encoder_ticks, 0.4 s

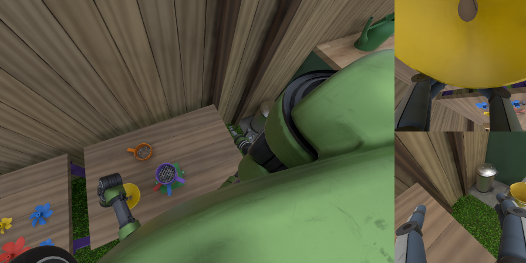R joints 71 -26 98 72 -64 21, 317 -483 125, 55 -59 -60, -78 -62 -10, 126, tips 0 -75 146, 12 74 147, -12 74 147. L joints 7 -17 102 -38 -96 -40, 359 346 93, 31 21 -93, -75 66 -10, 15, tips 0 16 144, 12 -17 146, -12 -17 146. Torso joints 722. Base. Camera 86 -30 987, 39 -22 -90, -49 -87 0
2860,1753,3168,2871,1325,2286,126,0,-75,146,12,74,147,-12,74,147,2129,1854,3211,1621,957,1592,15,0,16,144,12,-17,146,-12,-17,146,722,0,0,2048

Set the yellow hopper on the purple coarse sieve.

2860,1753,3168,2871,1324,2286,126,0,-75,146,12,74,147,-12,74,147,2008,1774,3316,1605,1015,1476,0,0,-12,129,12,7,135,-12,7,135,722,0,0,2048
